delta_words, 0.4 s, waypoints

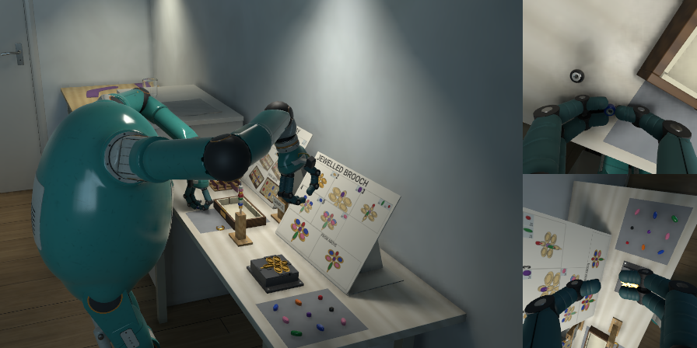R 123 577 1408, 33 94 6, -70 29 -65, 22, tips 0 -20 130, 12 19 131, -12 19 130. L -212 847 1952, 0 100 0, 76 1 -66, 7, tips 0 15 129, 12 -10 130, -12 -9 130. Base. Camera 846, 1 34 94, 100 -2 0

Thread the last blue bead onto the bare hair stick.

R right 0 open 1t500500500i500499500m500500500 L up 1 tipaway 0 close 1t500498500i500501500m500498500
